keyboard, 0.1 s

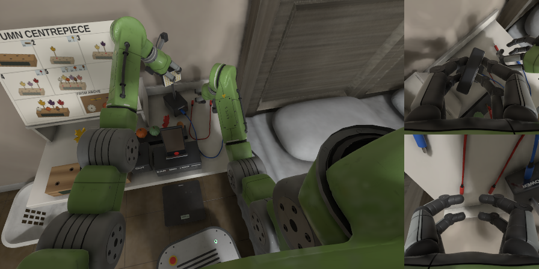R 27 595 593, -15 86 49, -99 -10 -13, 23, tips 19 -20 131, 18 20 131, -18 19 130, -18 -20 131. L -122 468 597, 28 85 45, 85 0 -53, 18, tips 19 22 146, 18 -11 147, -18 -25 145, -18 10 146. Base. Camera 669, 0 83 56, 100 0 0

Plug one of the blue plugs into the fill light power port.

R> d2 r1 w1 i1 L> a1 f1 s3 e1 x15
